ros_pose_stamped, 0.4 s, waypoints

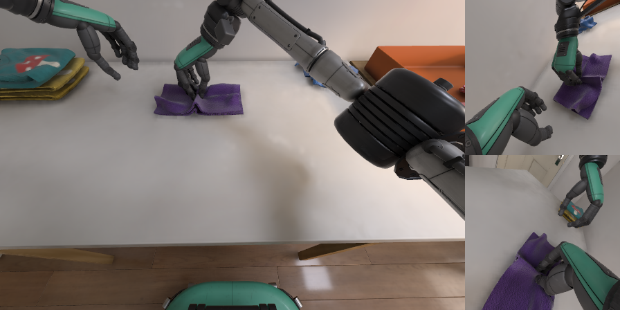R 647 98 820, 0 1 -100, 0 100 1, 3, tips 14 36 124, 21 53 126, 6 54 127, -13 47 122, -28 49 109. L 639 254 894, 6 -5 -100, -85 52 -8, 32, tips 15 -23 125, 21 -70 125, 4 -71 125, -12 -71 122, -28 -72 109. Base. Head 0 32. Camera 245 0 1086, 59 0 -80, 0 -100 0
right_pose: {position: {x: 0.6470, y: 0.0985, z: 0.8204}, orientation: {x: -0.002, y: -1.000, z: -0.005, w: 0.001}}
right_gripper: {position: 0.0030}
right_thumb: {thumb_x: 0.0137, thumb_y: 0.0357, thumb_z: 0.1241}
right_index: {index_x: 0.0212, index_y: 0.0530, index_z: 0.1263}
right_middle: {middle_x: 0.0056, middle_y: 0.0544, middle_z: 0.1267}
right_ring: {ring_x: -0.0128, ring_y: 0.0472, ring_z: 0.1215}
right_little: {little_x: -0.0277, little_y: 0.0487, little_z: 0.1090}
left_pose: {position: {x: 0.6386, y: 0.2540, z: 0.8936}, orientation: {x: -0.487, y: 0.873, z: -0.036, w: 0.015}}
left_gripper: {position: 0.0322}
left_thumb: {thumb_x: 0.0151, thumb_y: -0.0234, thumb_z: 0.1246}
left_index: {index_x: 0.0210, index_y: -0.0703, index_z: 0.1249}
left_middle: {middle_x: 0.0042, middle_y: -0.0707, middle_z: 0.1253}
left_ring: {ring_x: -0.0124, ring_y: -0.0709, ring_z: 0.1217}
left_little: {little_x: -0.0280, little_y: -0.0724, little_z: 0.1089}
base: {forward: 0.0000, left: 0.0000, turn_left: 0.000}
head: {pan: -0.001, tilt: 0.559}

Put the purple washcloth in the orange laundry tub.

right_pose: {position: {x: 0.6476, y: 0.0986, z: 0.8274}, orientation: {x: -0.002, y: -1.000, z: -0.003, w: 0.002}}
right_gripper: {position: 0.0003}
right_thumb: {thumb_x: 0.0196, thumb_y: 0.0704, thumb_z: 0.1069}
right_index: {index_x: 0.0186, index_y: 0.0314, index_z: 0.1161}
right_middle: {middle_x: 0.0051, middle_y: 0.0411, middle_z: 0.1203}
right_ring: {ring_x: -0.0127, ring_y: 0.0474, ring_z: 0.1212}
right_little: {little_x: -0.0277, little_y: 0.0494, little_z: 0.1090}
left_pose: {position: {x: 0.6392, y: 0.2541, z: 0.8930}, orientation: {x: -0.487, y: 0.873, z: -0.035, w: 0.015}}
left_gripper: {position: 0.0321}
left_thumb: {thumb_x: 0.0149, thumb_y: -0.0235, thumb_z: 0.1245}
left_index: {index_x: 0.0209, index_y: -0.0710, index_z: 0.1249}
left_middle: {middle_x: 0.0038, middle_y: -0.0712, middle_z: 0.1253}
left_ring: {ring_x: -0.0124, ring_y: -0.0711, ring_z: 0.1218}
left_little: {little_x: -0.0279, little_y: -0.0724, little_z: 0.1089}
base: {forward: -0.0001, left: 0.0000, turn_left: 0.000}
